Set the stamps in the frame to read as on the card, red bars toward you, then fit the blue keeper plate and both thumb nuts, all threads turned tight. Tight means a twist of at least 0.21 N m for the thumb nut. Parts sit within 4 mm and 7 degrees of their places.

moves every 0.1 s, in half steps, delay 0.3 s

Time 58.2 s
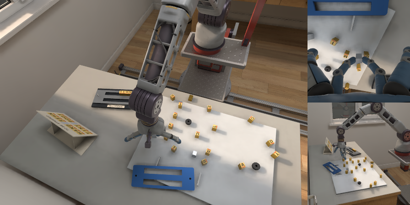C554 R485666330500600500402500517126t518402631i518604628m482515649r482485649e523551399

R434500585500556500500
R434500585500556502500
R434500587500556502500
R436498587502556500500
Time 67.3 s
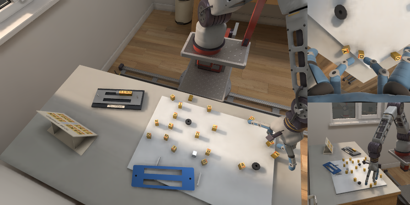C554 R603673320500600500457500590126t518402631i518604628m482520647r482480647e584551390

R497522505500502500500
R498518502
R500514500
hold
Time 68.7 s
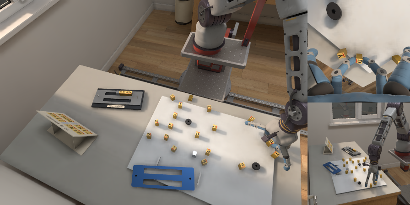C554 R601678321500600500458500591126t518402631i518604628m482516648r482485648e584553389

Rm500489497
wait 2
R500490500
R498472500
R487450506
R470438513500502500500
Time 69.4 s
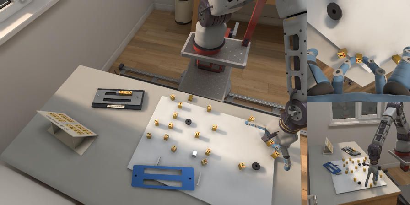C554 R601678321500600500458500591126t518402631i518604628m482515650r482485650e584553389

R441454527500504500500
R417480539500506500500
R403496543500506500500
R403500543500506500500
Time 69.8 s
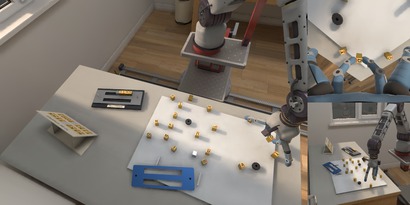C554 R595667324500600500459500591126t518402631i518604628m482515650r482485650e580545395

R404500545502506502500
R404500545502506502500
R404498545500506500500
R404498545500506500500
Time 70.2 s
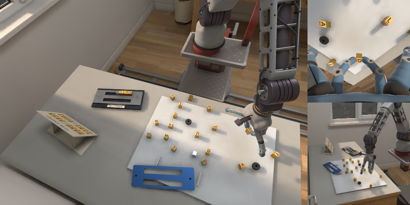C554 R577667331500600499463501593126t518402631i518604628m482515650r482485650e572540399

R406500545500506502500
R405500543500506502500
R403500543500506502500
R403500543500506500500
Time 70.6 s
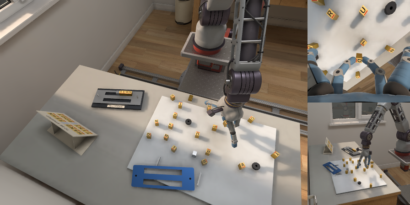C554 R557666340500600500467500594126t518402631i518604628m482515650r482485650e562536405

R406500545502506500500
R404498545500506502500
R404500545500506502500
R406498545500506500500
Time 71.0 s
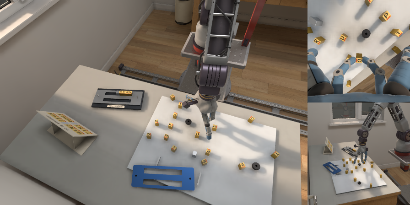C554 R536667349500600499471501596126t518402631i518604628m482515650r482485650e552534410

R405500543500506500500
R403498543500508502500
R403500543502508502500
R405500543502506502500
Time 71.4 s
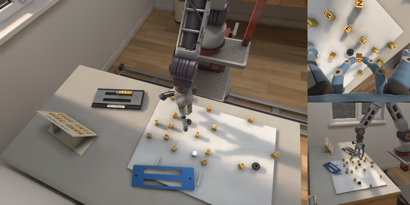C554 R516667358500600499475501597126t518402631i518604628m482515650r482485650e542533414

R405500543500506502500
R404500545500506500500
R404500545500506500500
R403500543500506502500
